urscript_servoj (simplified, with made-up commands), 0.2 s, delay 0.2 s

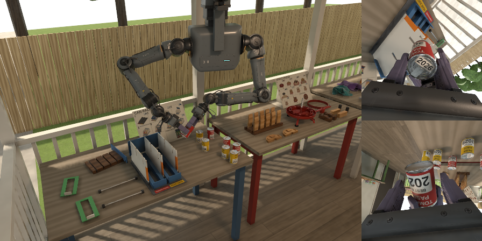R joints 20 79 -62 114 -33 19 3, 307 -246 1085, 6 75 -66, -94 -19 -29, 74. L joints 20 11 -77 106 -10 -55 -24, 294 -210 1102, 34 -64 -69, 74 -27 61, 53. Torso joints 690. Base. Camera 1746 -396 1872, -89 8 -44, 11 99 -4
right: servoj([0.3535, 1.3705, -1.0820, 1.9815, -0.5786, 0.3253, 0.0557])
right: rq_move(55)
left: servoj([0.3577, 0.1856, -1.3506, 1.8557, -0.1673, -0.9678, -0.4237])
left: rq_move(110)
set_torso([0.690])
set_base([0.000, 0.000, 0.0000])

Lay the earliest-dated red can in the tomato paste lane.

right: servoj([0.3443, 1.3263, -1.0901, 1.9689, -0.5684, 0.2859, 0.0536])
right: rq_move(142)
left: servoj([0.3583, 0.1861, -1.3512, 1.8563, -0.1653, -0.9657, -0.4245])
left: rq_move(141)
